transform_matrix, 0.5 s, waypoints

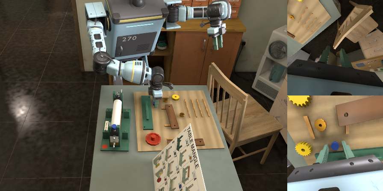R 507 -8 22, 0 0 -100, 99 -16 0, 43. L 446 386 310, 31 15 -94, -42 91 1, 33. Base. Camera 1631 -495 1128, -71 26 -65, 32 95 4
right matrix: 0.165 0.986 0.000 0.507 0.986 -0.165 0.000 -0.008 0.000 0.000 -1.000 0.022; gripper: 0.043
left matrix: -0.854 -0.415 0.313 0.446 -0.388 0.910 0.148 0.386 -0.346 0.005 -0.938 0.310; gripper: 0.033
base: 0.000 0.000 0.000

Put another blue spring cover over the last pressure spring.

right matrix: 0.165 0.986 0.000 0.507 0.986 -0.165 0.001 -0.008 0.001 0.000 -1.000 0.021; gripper: 0.000
